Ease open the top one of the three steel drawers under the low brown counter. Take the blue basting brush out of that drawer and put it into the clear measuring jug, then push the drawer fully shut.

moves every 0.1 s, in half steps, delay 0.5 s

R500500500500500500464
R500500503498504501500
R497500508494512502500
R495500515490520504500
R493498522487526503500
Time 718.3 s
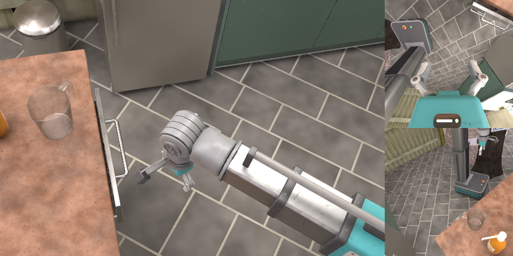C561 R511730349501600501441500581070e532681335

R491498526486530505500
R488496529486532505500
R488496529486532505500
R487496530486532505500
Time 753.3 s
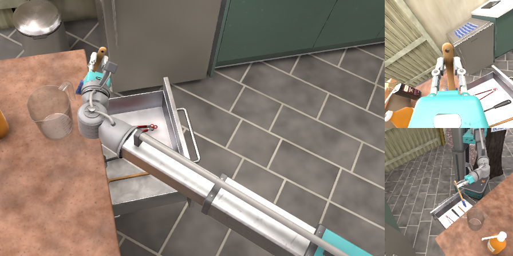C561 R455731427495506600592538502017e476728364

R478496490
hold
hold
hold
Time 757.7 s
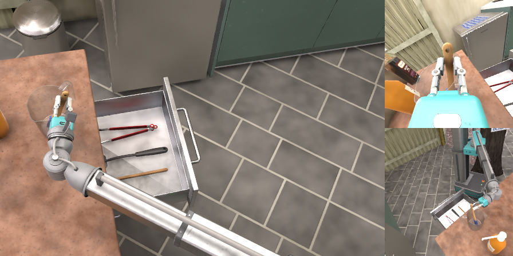C561 R433768418493500600593535507017e458768357

hold
hold
hold
hold
hold
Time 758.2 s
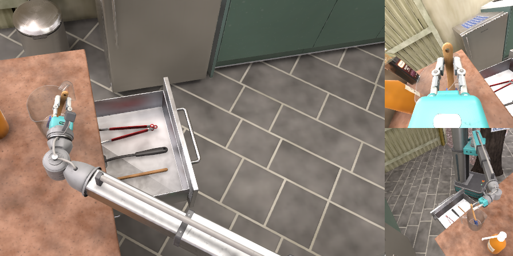C561 R433768418493500600593536507020e458768357

hold
R499498496
R502498475
R505500451
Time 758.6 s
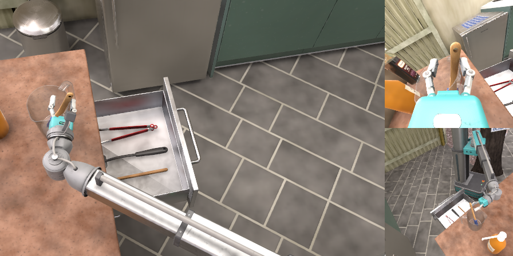C561 R433768418493500600593536507051e458768357

R506500428
R508502418
R522508419494496500500
R541518435490492501500
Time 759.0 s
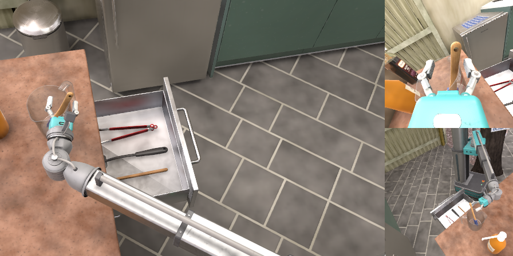C561 R433768415493500600593536507056e458768355

R564530473480486501500
R580544515473482502500
R586550544470478502500
R580550552467476502500
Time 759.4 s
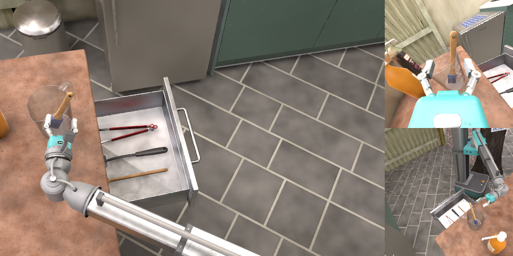C561 R435769399491501600593536508056e462768340

R571548554467478502500
R568546557467478502500
R567544556467478502500
R569542551470478502500
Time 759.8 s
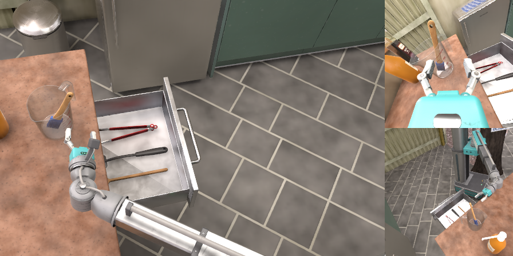C561 R451777399479519596591539513056e484768341

R568540547470478502500
R565536541470478502500
R566532536470478502500
R569530533470480502500
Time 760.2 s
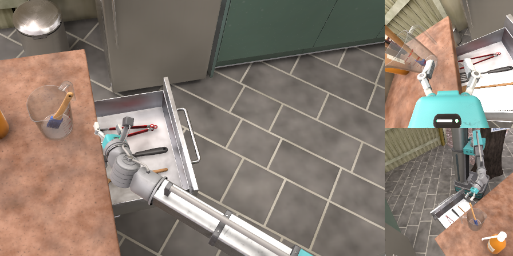C561 R469789413461542582587545519056e505768357

R571528533470480502500
R574526531469478501500
R579524529469476501500
R582518530469476501478
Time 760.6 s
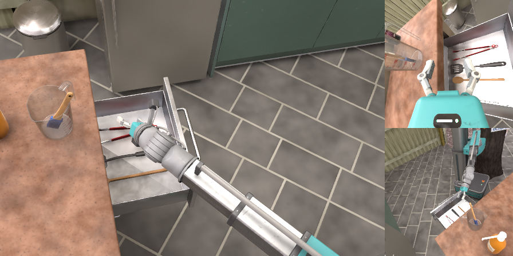C561 R482795421449556566584550522056e525768372

R585514527469476504500
R586512526469478504500
R590510525469478501500
R593506525469476501500
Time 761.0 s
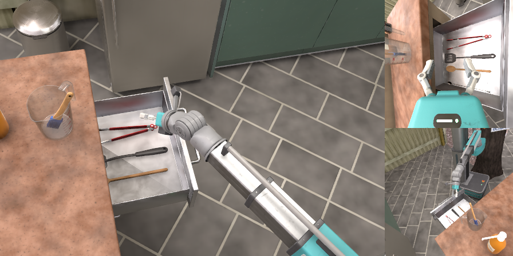C561 R501802429439569539579557523056e543768388

R592500523469478501500
R591496522470480502500
R577496518476482500500
R556496512483486499500
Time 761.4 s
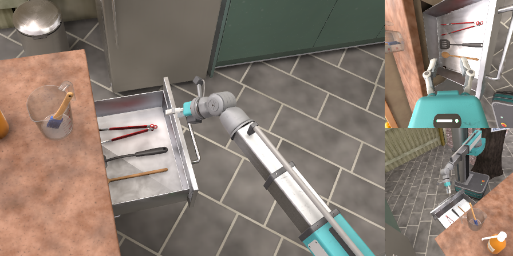C561 R518804433434573515574563522034e563768405

R531498508489492499500
hold
R500500500
hold
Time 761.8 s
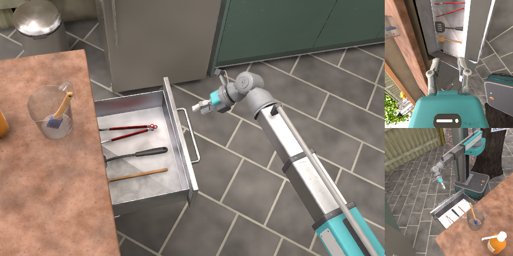C561 R537804438432572489570569519034e580768421

hold
R500504500
R500512500e499512498
R500524500e500526500
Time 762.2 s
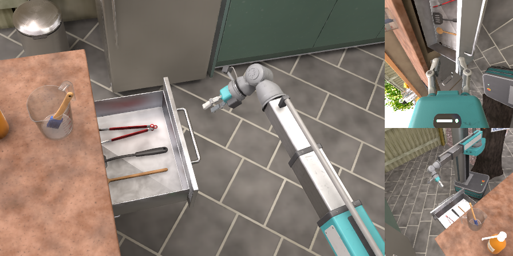C561 R541803439433572483569570518034e583768424

R500538500e499536498
R500550500e497544497
R500558500e495544497
R499556498e496544498
R499554498e499544498
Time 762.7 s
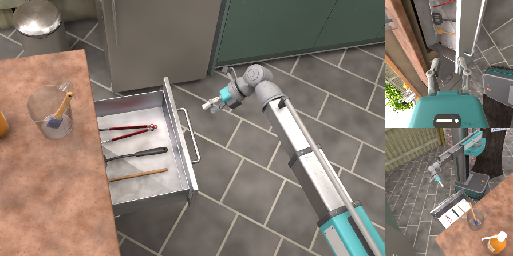C561 R541805439433572483570570518034e583771424

R500550500e500544500
R500552500e500544500
R500550500e500544500
R500552500e500544500
